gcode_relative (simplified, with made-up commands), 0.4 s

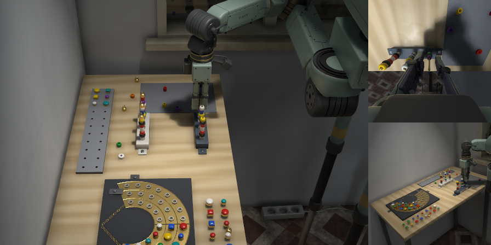R 555 -133 887, 0 0 -100, -1 -100 0, 26. Camera 652 953 1731, -4 -76 -65, -100 3 2

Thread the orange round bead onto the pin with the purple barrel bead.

G91 G1 X65.6 Y-21.4 Z12.7 A0.0 B-0.1 C-2.9 S26.5
